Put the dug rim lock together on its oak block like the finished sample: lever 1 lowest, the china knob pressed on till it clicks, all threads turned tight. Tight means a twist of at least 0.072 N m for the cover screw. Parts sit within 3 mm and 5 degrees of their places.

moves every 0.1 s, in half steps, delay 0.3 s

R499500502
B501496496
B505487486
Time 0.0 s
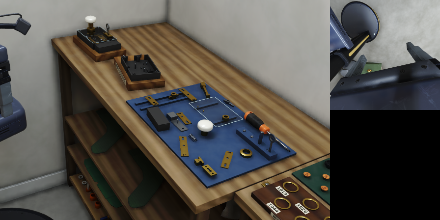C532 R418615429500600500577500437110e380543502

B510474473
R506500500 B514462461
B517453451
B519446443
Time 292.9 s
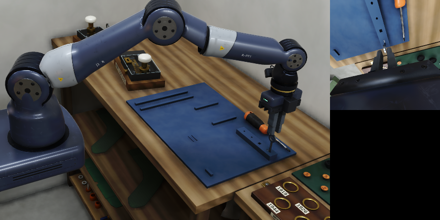C532 R587667492502600496587500550014e504590492

R499526498
R500520500
R498514499
R499506498
R499502498
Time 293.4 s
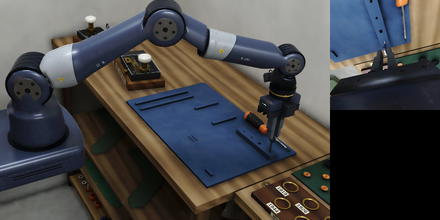C532 R587671491502600495587501550014e504591492

R498500499
hold
R498498499500500500486
R498498499
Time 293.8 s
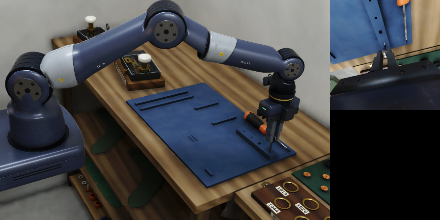C532 R587674491502600495587501550014e505592492

hold
hold
hold
hold
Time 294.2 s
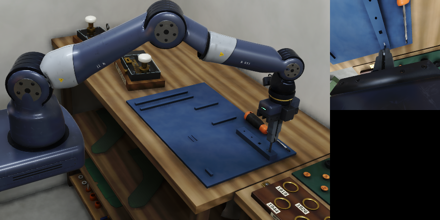C532 R587674491502600495587501550004e505592492

R498490499
R498476501
R493452504
R487430511
R469414531500502500500
R449412553
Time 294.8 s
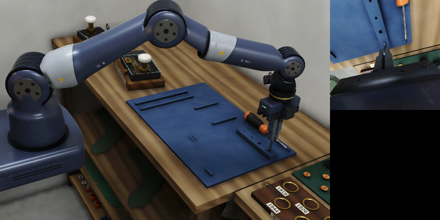C532 R587672491502600495587501550004e504591492

R429414574502504501500
R416424586
R408448592501504502500
R407472596501506502500
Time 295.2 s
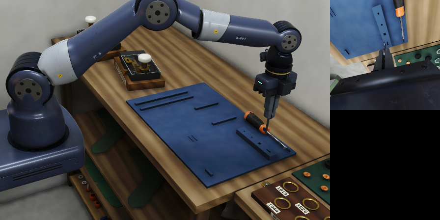C532 R581655498502600495587500549004e497580495

R409488594501506502500
R409496594502504501500
R407500596502504501500
R407498596502504501500
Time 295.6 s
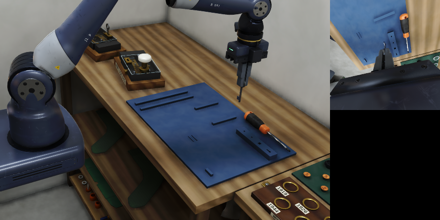C532 R562643518501600496589500545004e482564502

R409498594501506502500
R410498592501506502500
R410498592502504501500
R407498594502504501500
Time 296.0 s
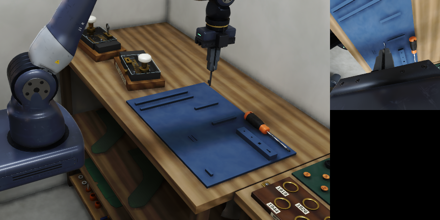C532 R543643540501600497590500543004e469557509

R409498594502504501500
R410500592503504503500
R409500594503506503500
R410498592
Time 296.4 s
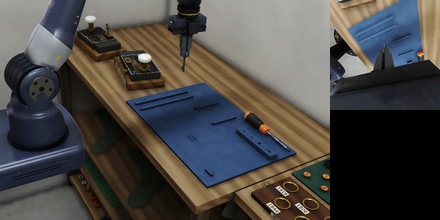C532 R523643561501600497592500539004e459554516

R410498592502504501500
R412500591502504501500
R413510589502504501500
R418520584502504501500
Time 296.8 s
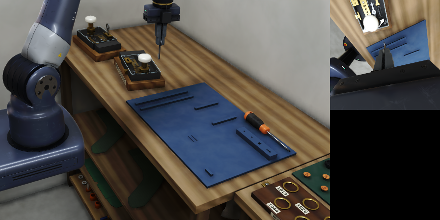C532 R503643583500600498593501536004e452554524

R435536566502504501500
R455550546
R475554524
R490548508
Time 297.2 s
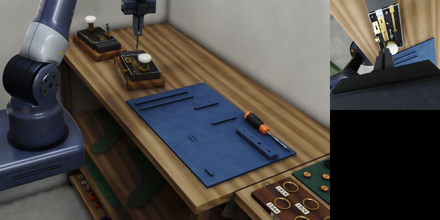C532 R484645603500600499595500533004e447557534

R498532499
R501514498
hold
R499500498
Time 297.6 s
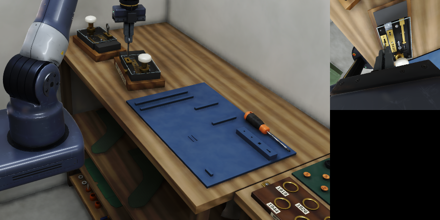C532 R478657610500600499595500532004e446562541

hold
hold
hold
hold
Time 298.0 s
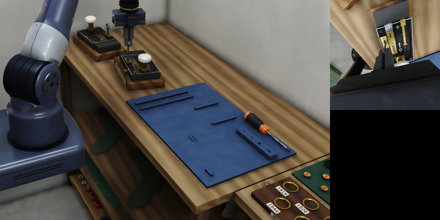C532 R478659610500600499595500532004e446563542

R501498496
R502498494
hold
R501498496
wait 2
R501500498
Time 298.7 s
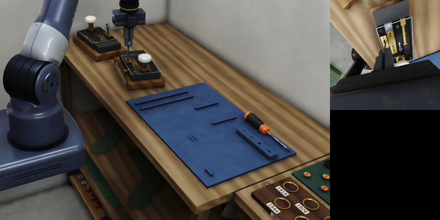C532 R478659610500600499595500532004e446562542

R500502500500502500500
R498504499
R499504498
R501504496
R501504498
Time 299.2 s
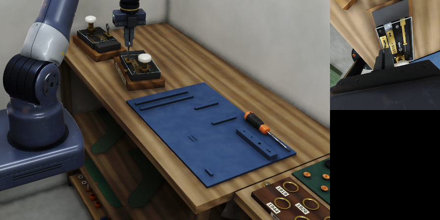C532 R478659610500600499595500531004e447563542

R499504498
R499502498
R501502498
R501504498
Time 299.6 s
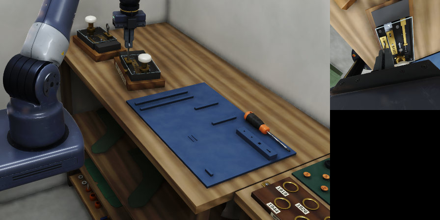C532 R478661610500600499595500531004e447563542

R501504498
R499504498
R499504498
R499504498
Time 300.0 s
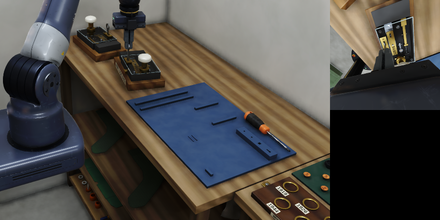C532 R478662610500600499595500531004e447563543

R501504498
R501508498
R499510498
R499510498
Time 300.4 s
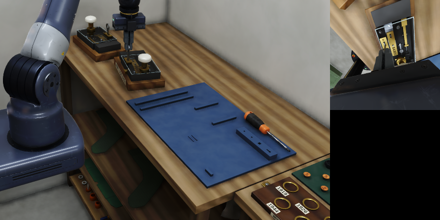C532 R478663610500600499595500531004e447564543

R499508498
R499504498
R499502498
R499504498
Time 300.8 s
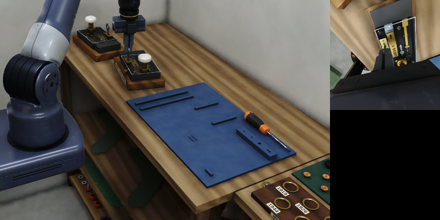C532 R478666610500600499595500531004e447565544

R499504498
R499502498
R499502498
R499502498
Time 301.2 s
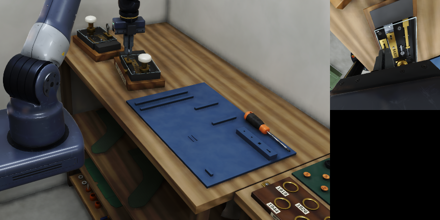C532 R478667610500600499595500531004e448565544

hold
R499500498
hold
hold
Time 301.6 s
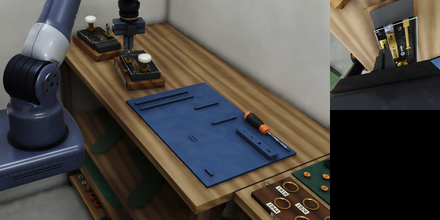C532 R478667610500600499595500531004e448565545

R499500498501500502510
R499500498501500502509
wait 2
R501492496
R501484496
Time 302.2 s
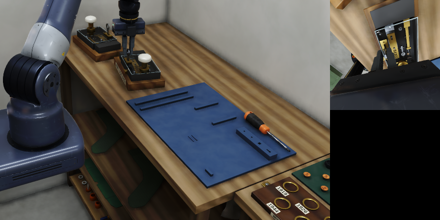C532 R478668610499600500595501531013e448565545

R501466498
R501438498
R501420498
R501416498
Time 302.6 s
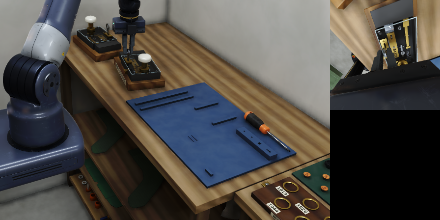C532 R478665610499600500595501531013e448565544

R499432498
R499456498
R501480498
R501492498
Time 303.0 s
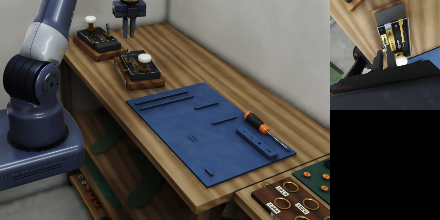C532 R478649610500600500595500531013e446560539

hold
hold
hold
hold
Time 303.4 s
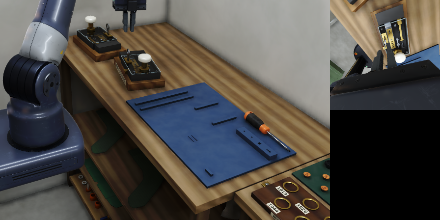C532 R478645610499600500595501531013e445559538

hold
hold
hold
hold
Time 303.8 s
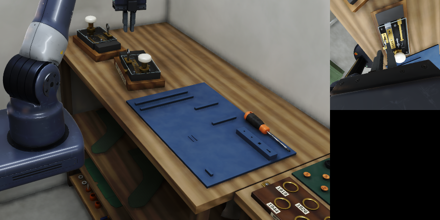C532 R478645610499600500595501531013e445559538

hold
hold
hold
hold
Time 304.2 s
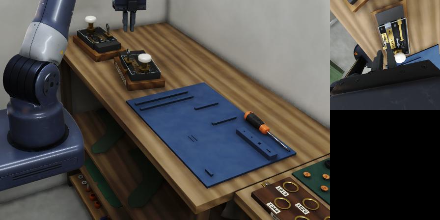C532 R478645610499600500595501531013e445559538

done
